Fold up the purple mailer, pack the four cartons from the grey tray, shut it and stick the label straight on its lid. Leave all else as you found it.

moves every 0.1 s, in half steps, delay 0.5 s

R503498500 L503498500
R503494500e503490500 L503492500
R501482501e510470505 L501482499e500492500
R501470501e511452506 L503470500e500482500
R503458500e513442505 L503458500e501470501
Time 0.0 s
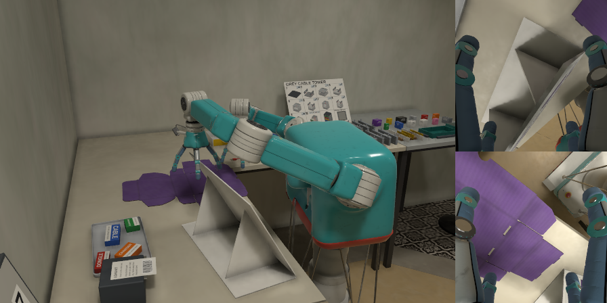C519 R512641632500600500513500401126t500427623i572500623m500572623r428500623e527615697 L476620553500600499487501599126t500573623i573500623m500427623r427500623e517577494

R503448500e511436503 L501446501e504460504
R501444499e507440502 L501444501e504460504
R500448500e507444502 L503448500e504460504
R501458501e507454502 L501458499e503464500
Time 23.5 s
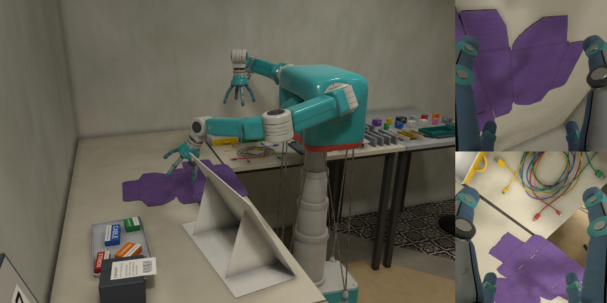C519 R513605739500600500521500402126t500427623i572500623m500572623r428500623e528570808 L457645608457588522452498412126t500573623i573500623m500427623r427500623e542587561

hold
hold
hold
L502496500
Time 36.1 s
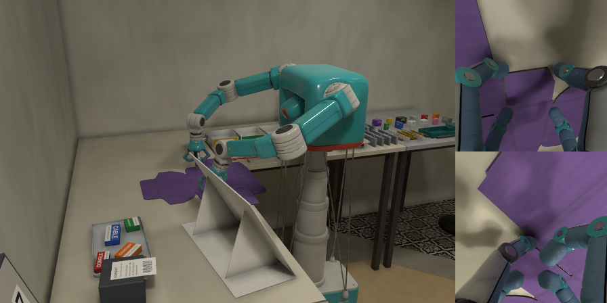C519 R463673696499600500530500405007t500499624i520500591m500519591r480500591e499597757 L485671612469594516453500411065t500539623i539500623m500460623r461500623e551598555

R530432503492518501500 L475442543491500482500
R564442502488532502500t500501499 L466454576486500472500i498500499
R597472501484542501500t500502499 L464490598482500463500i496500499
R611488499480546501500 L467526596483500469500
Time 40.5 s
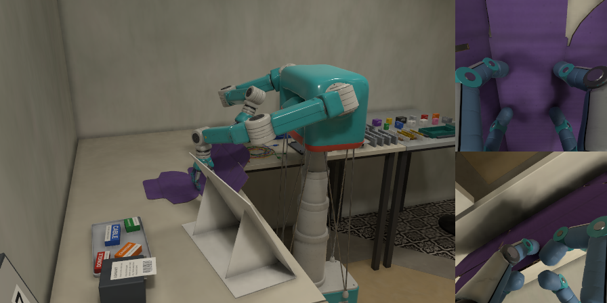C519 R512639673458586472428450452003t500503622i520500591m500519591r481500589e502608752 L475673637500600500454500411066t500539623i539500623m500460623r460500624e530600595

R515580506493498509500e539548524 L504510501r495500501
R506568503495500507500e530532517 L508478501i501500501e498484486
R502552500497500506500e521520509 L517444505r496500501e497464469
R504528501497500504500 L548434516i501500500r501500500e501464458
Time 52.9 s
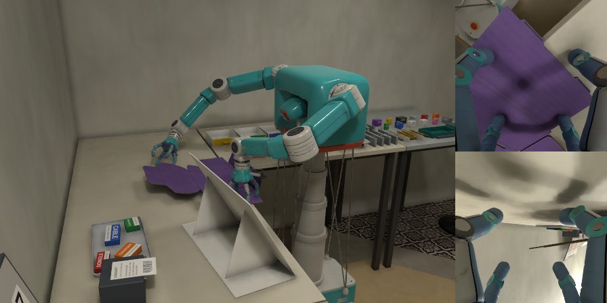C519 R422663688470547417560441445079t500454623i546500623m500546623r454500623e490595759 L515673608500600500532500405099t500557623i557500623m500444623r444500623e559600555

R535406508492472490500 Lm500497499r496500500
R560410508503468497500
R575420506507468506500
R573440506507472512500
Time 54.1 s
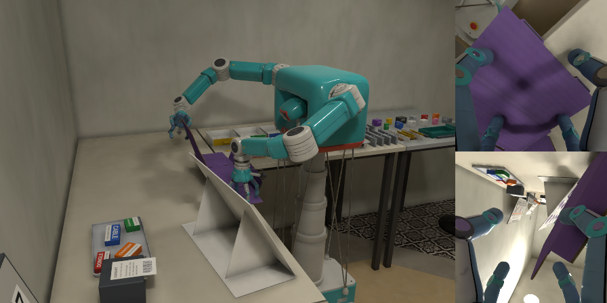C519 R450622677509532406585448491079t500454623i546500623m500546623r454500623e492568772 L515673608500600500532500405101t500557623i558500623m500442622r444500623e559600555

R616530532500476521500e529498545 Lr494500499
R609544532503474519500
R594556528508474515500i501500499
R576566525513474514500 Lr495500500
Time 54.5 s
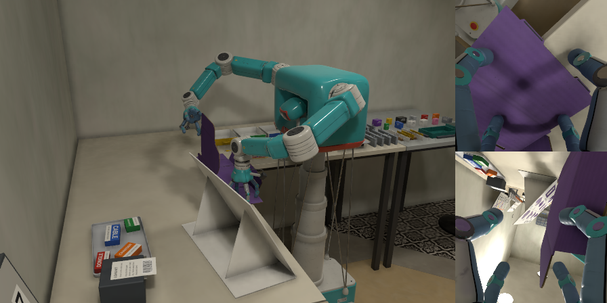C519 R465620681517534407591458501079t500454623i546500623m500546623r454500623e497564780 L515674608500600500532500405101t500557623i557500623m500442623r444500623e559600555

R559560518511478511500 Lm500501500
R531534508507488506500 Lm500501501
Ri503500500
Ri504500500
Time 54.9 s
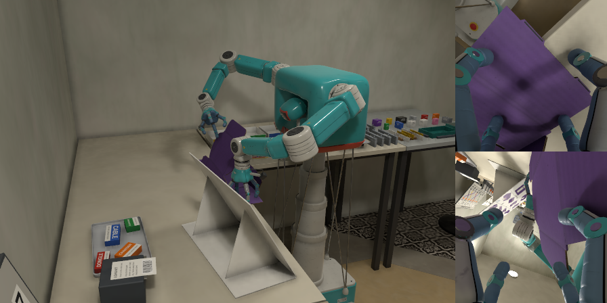C519 R489628688527539412595472517079t500454623i545500624m500546623r454500623e502565788 L515674608500600500532500405101t500557623i557500623m500442623r443500623e559600555

Ri505500500 Lm500502501
hold
Ri506500500
Li496500502m500503501
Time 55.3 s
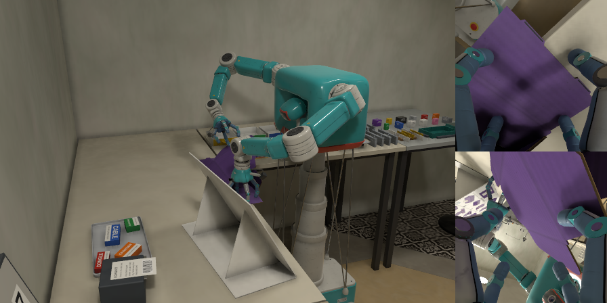C519 R500638692535547419594478527079t500454623i544500623m500546623r454500623e501567787 L515674608500600500532500405101t500557623i557500623m500442623r443500623e559600555

R486488496501504496500i507500500
R452454485497510489500
R419428471497514482500
R396432465503514480500e476468452 Lm500504500
R390448464510512480500i502500501
R407470470511510482500i500500501
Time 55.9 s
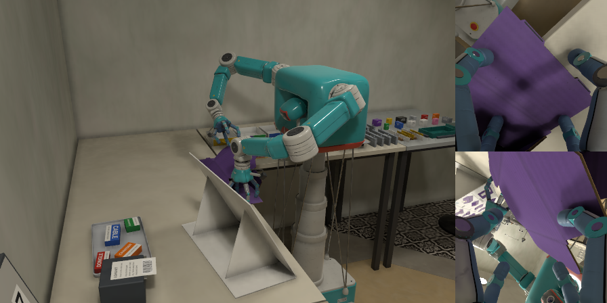C519 R499638692535547419594477527079t500454623i545500623m500546623r454500623e501566787 L515674608500600500532500405101t500557623i557500623m500442623r443500623e559600555

R425488479508510486500 Lr496500501
R432494481508510488500i498500500 Lm500504501
R428496484508510486500i497500500
R412506488509510482500
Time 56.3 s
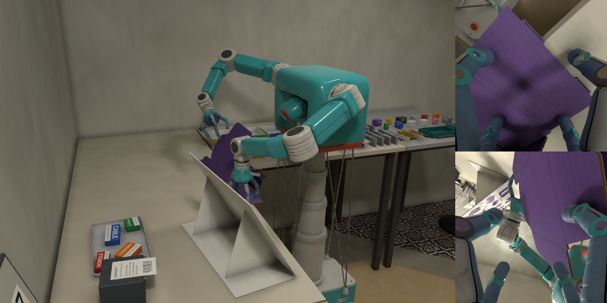C519 R481625686533543416592465518079t500454623i550500623m500546623r454500623e497560778 L515674608500600500532500405101t500557623i557500623m500442623r443500623e559600555

R400518495512512480500 Lr496500500
R403518519511512482500 Li496500501
R415514551511512484500i499500499
R448516567519512491500e497514487 Le501514504
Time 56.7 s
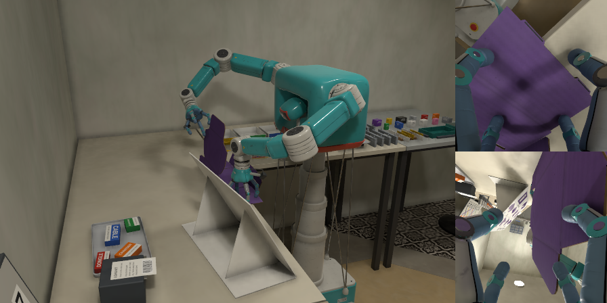C519 R464622681532545417588453509079t500454623i549500624m500546623r454500623e492561767 L515673608500600499532499405100t500557623i557500623m500443623r443500623e559600555

R494518559533514501500e510452525
R526516549540516507500
R546522550546522506500e530412558
R557526549551532502500e537416556 Lr497500499
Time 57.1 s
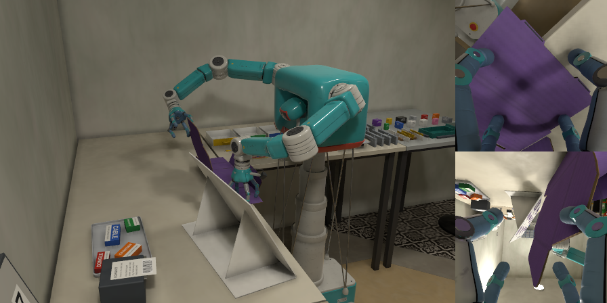C519 R446624681533547418581442499079t500454623i547500624m500546623r454500623e488569756 L515673608500600499532499405100t500557623i557500623m500443623r443500624e559600555

R566526547552538500500e537422539
R571526544552542498500e533422509
R566526541551542497500e525426478 Lr497500500
R558524537546536498500e517438459
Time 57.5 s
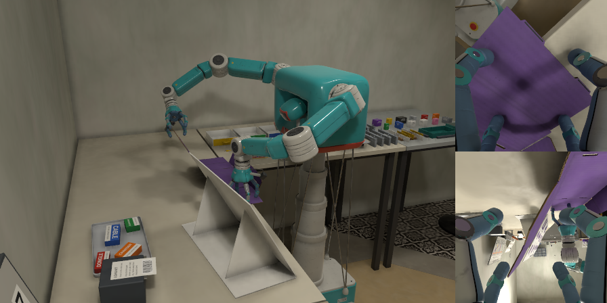C519 R444630696523567430579445473079t500454623i546500623m500546623r454500623e491558763 L515674608500600499532499405100t500557623i557500623m500443623r443500623e559600555

R555522534542534497500e511460466
R553522533543534495500e504478476
R553524535543534495500e497490472
R543520531538530498500e495494472 Lm500504501
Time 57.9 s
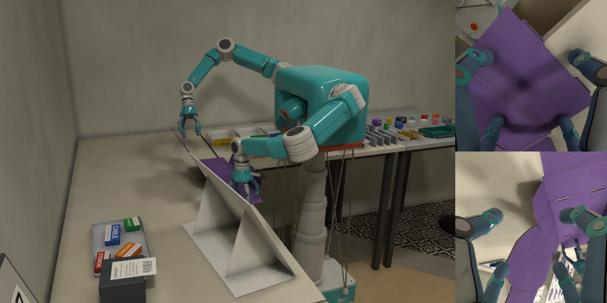C519 R458637707506590457564464433079t500454623i546500623m500546623r454500623e498541766 L515674608500600500532500405100t500557623i557500623m500443623r443500623e559600555

R522510517521518500500e497498482 Li496500502r498500501
Re499498496
hold
hold
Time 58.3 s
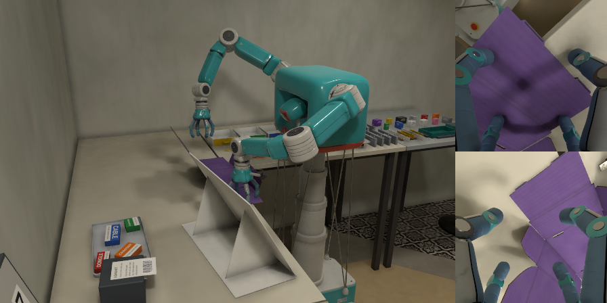C519 R470643716500599489543490410079t500454623i546500623m500546623r454500623e499535759 L515674608500600500532500405100t500557623i557500623m500443623r443500623e559600555

Rt500498500i502500500m500502500r498500500
Rt500485500i515500501m500515501r484500501
Rt500463493i537500494m500537494r462500494
Rt500453484i548500483m500549483r451500483
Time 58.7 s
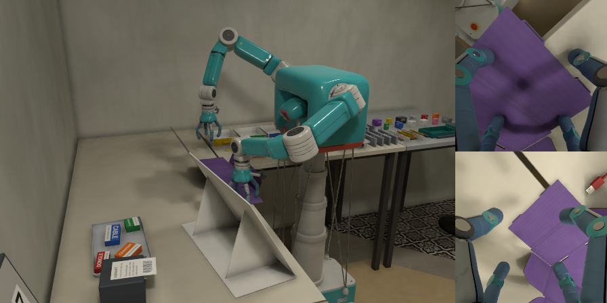C519 R475645720499600502533502405079t500454623i546500623m500546623r454500623e499534757 L515674608500600500532500405100t500557623i557500623m500443623r443500623e559600555

Rt500458476i542500477m500542477r458500477
Rt500476481i527500479m500526479r474500479 Li496500501
Rt500489489
Lr499500500
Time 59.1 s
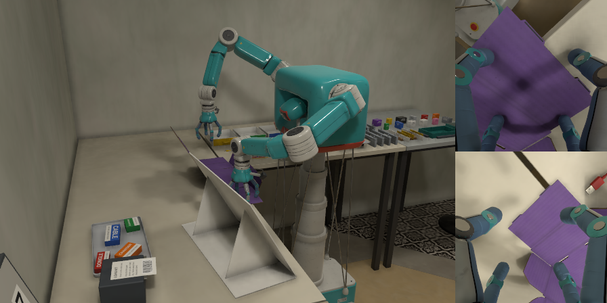C519 R475645720500600502533502405096t500445624i555500624m500554624r445500624e499535757 L515674608500600500532499405100t500557623i557500623m500443623r443500623e559600555

hold
R506504493500504500500t500502502i498500502m500499502r502500503e497504497
R523516477501514498500t500504504i498500502e489516489 Lm500505501
R537526464499524496500t500504503m500497502r503500503e484522483 Lr499500501
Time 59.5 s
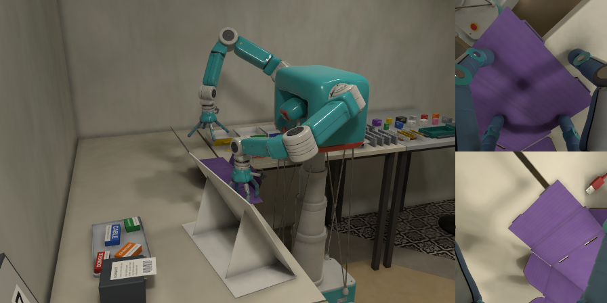C519 R475645720500600502533502405126t500399604i601500603m500600604r398500603e499535757 L515674608500600500532499405100t500557623i557500623m500443623r443500623e559600555

R540528459499528496500t500501500m500496504r504500504e482528483
R542528460499528496500t500497497r504500503e482528474
R542528460499528496500e488510447
R535534464499524498500t500493493i505500495m500498501r500500501e499490398
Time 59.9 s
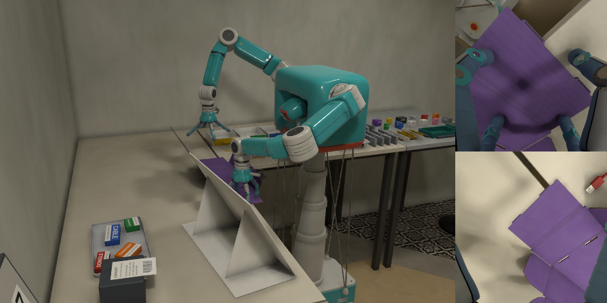C519 R476646719500600501530502405126t500397602i601500604m500601603r398500603e498536756 L515674608500600500532500405100t500557623i557500623m500443623r443500623e559600555

R511554476501514498500t500503503i494500505m500486510r512500509e494512401
R490562485t500501501i502500498m500500499r499500500e482544443
R480542490t500504503i499500501m500503498r499500499
R471512486499500498500i500500499m500506495
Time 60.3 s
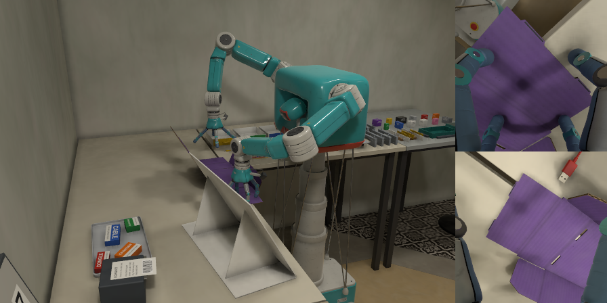C519 R485652710503600501510500400126t500401606i598500607m500597607r403500607e495540749 L515674608500600500532500405100t500557623i557500623m500443623r443500623e559600555

R464498482500500494500t500503501r498500498 Lr500500501
R461498483500498492500t500502502i499500501m500496503r502500502
R459500483500496494500i498500502m500495504r504500503
R465500478499492496500t500503503i495500505m500492506r507500505 Lm500504500
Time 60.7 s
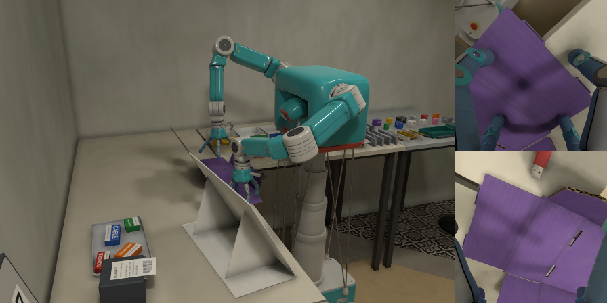C519 R487664705504600500501500400126t500401605i597500607m500592611r407500611e492546735 L515674608500600500532500405100t500557623i557500623m500443623r443500623e559600555

R479500469501476498500t500503502i494500505m500494504
R496500468502466501500 Lr501500500
R509498482501478504500m500498501r502500501 Li496500502r501500500
R518496497497492510500t500498497i500500499m500509493r493500494 Lr501500500
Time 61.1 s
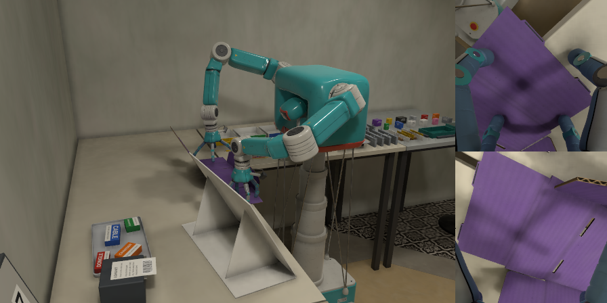C519 R480664701509600500502500400126t500404607i599500606m500594609r405500609e489552741 L515674608500600500532500405100t500557623i557500623m500443623r443500623e559600555

R525494501496494514500m500509493r492500493 Lm500503501r500500501
R526492497496490515500r491500493 Lr500500501
R520496495497488510500
R516500496499490504500i503500498r496500496
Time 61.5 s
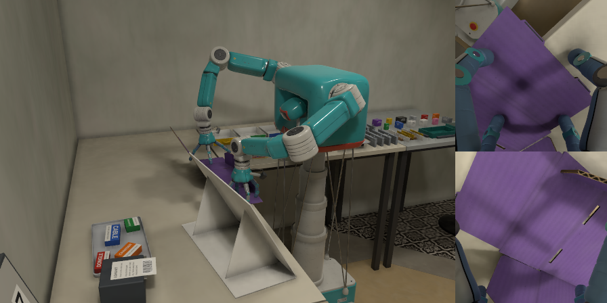C519 R477664696511599503520500402126t500407610i596500608m500588614r410500613e489555737 L515674608500600499532499405099t500557623i557500623m500444623r443500623e559600555

hold
Ri503500498r501500501 Lm500502501
R503500497500498500500i501500499
Rr501500500 Lr501500501
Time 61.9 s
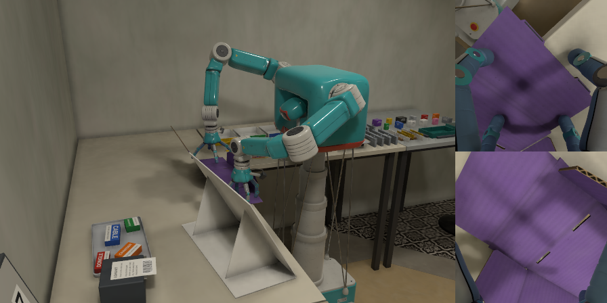C519 R482663696502600500525500403126t500405607i594500609m500594609r404500608e491549734 L515674608500600500532499405099t500557623i557500623m500444623r443500623e559600555

Ri499500501r502500502 Li496500501
R499500498i499500501r503500502
hold
Rt500502502i500500499m500499500r501500500 Lm500501501
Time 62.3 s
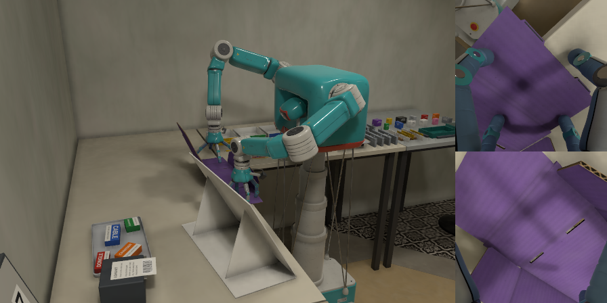C519 R483663696499600500529500404126t500405607i598500606m500594609r401500605e492547731 L515674608500600500532499405099t500557623i557500623m500444623r443500623e559600555

Rt500506506i500500499m500495504r499500499
Rt500506505i501500499m500495503
Rm500495504
Rt500505504i503500498
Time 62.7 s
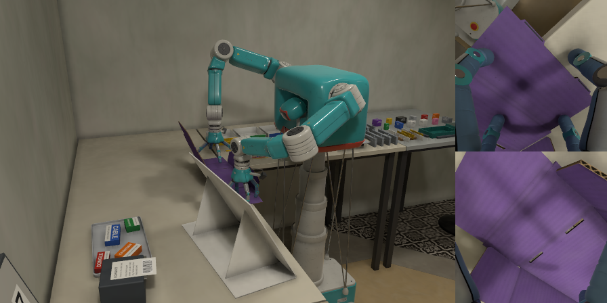C519 R483663696499600499529500404126t500405607i598500606m500594609r402500606e492547731 L515674608500600500532500405099t500557623i557500623m500444623r443500623e559600555

Rt500500501i499500501m500499500r501500501
Rt500504502i491500507m500492504r507500506 Li495500501r501500500
Rt500503501i491500507 Lm500500501
Lm500500501
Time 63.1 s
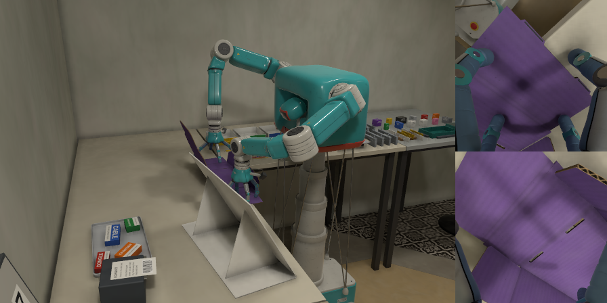C519 R483663695499600499529500404126t500410612i597500608m500590612r402500607e492547731 L515674608500600500532500405099t500557623i557500623m500444623r443500623e559600555

Lm500499500
Ri495500504
hold
hold
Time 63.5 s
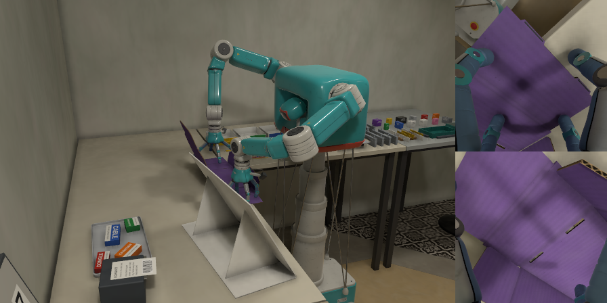C519 R483663696499600499529500404126t500413614i596500608m500585615r402500606e492547731 L515674608500600500532500405099t500557623i557500623m500444623r443500623e559600555

hold
Lr502500501
hold
hold
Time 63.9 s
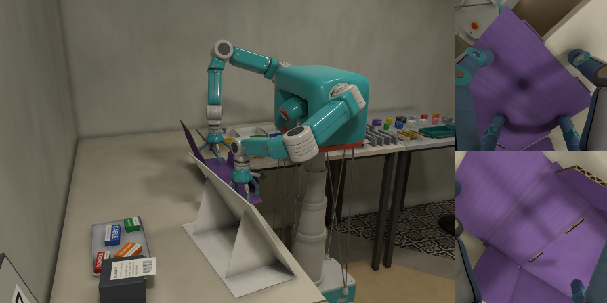C519 R483663695499600499529500404126t500415615i594500610m500581617r403500607e492547731 L515674608500600500532500405099t500557623i557500623m500444623r443500623e559600555

hold
Lm500498501r502500502
hold
hold
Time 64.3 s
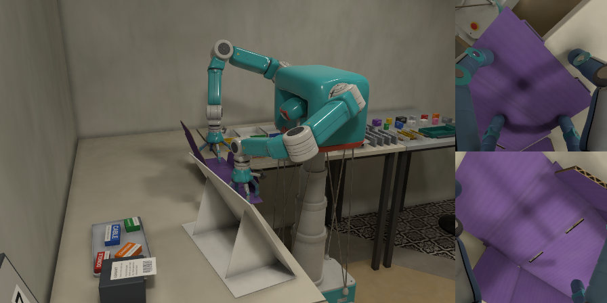C519 R483663695499600499529500404126t500415615i594500610m500581617r403500607e492547731 L515674608500600500532500405099t500557623i557500623m500444623r443500623e559600555

Lm500498500
Li495500502
hold
Lm500497500
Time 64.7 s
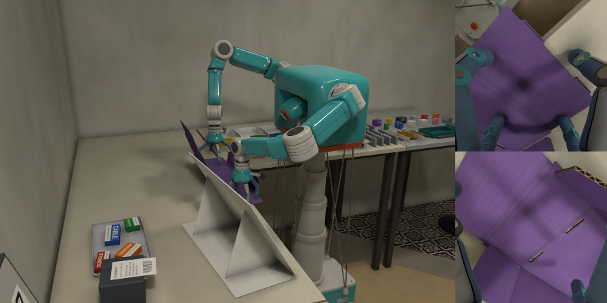C519 R483663695499600499529500404126t500415615i593500610m500581617r403500607e492547731 L515674608500600500532500405099t500557623i557500623m500444623r443500623e559600555

Lr502500500
hold
hold
hold
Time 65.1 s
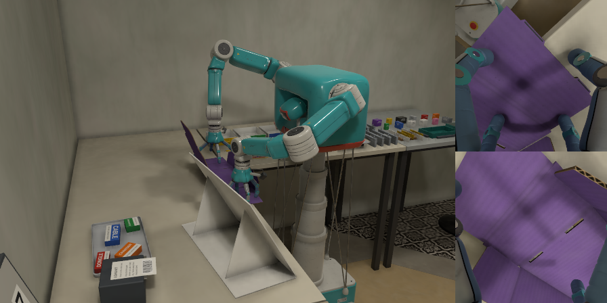C519 R484663696499600499529500404126t500415615i593500610m500581617r403500607e492547731 L515673608500600500532500405099t500557623i557500623m500444623r443500624e559600555

hold
Li494500501
Lm500496500
hold
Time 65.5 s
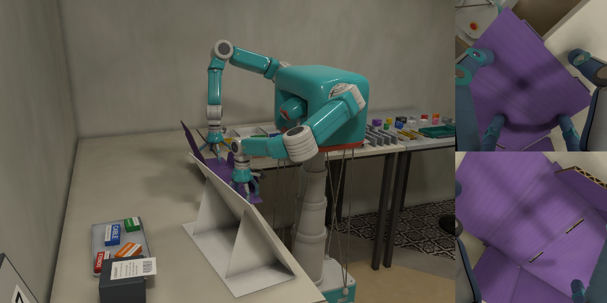C519 R483663695499600499529500404126t500415615i593500610m500581617r403500607e492547731 L515674608500600500532500405099t500557623i557500623m500444623r443500623e559600555

hold
hold
Lm500496499
hold
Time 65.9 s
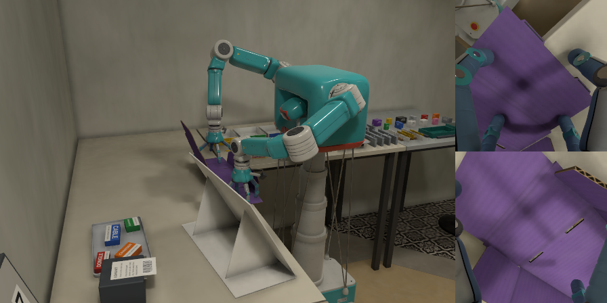C519 R483663695499600499529500404126t500415615i593500610m500581617r403500607e492547731 L515674608500600500532500405099t500557623i557500623m500444623r443500623e559600555

hold
Lm500497500r503500501
hold
Li494500502m500499500
